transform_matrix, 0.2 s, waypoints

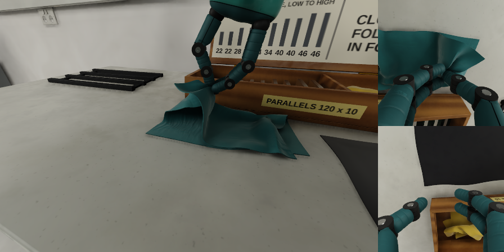R 481 -318 154, 0 3 -100, 0 100 3, 39, tips 0 -29 145, 12 28 146, -12 28 146. L 447 88 91, -3 24 -97, -15 96 24, 0, tips 0 11 146, 12 -2 147, -12 -2 147. Base. Head 22 30. Camera 188 34 156, 80 32 -50, 37 -93 0
right matrix: -1.000 0.004 -0.002 0.481 0.004 1.000 0.030 -0.318 0.002 0.030 -1.000 0.154; gripper: 0.039; thumb: 0.000 -0.029 0.145; index: 0.012 0.028 0.146; middle: -0.012 0.028 0.146
left matrix: -0.988 -0.154 -0.031 0.447 -0.157 0.959 0.237 0.088 -0.007 0.239 -0.971 0.091; gripper: 0.000; thumb: 0.000 0.011 0.146; index: 0.012 -0.002 0.147; middle: -0.012 -0.002 0.147
base: 0.000 0.000 0.000
head: 0.384 0.522

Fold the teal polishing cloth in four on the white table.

right matrix: -1.000 0.004 -0.002 0.481 0.004 1.000 0.031 -0.318 0.002 0.031 -1.000 0.154; thumb: 0.000 -0.028 0.145; index: 0.012 0.027 0.146; middle: -0.012 0.027 0.146
left matrix: -0.988 -0.153 -0.032 0.449 -0.156 0.945 0.286 0.075 -0.014 0.287 -0.958 0.095; thumb: 0.000 0.003 0.143; index: 0.012 0.004 0.144; middle: -0.012 0.003 0.144
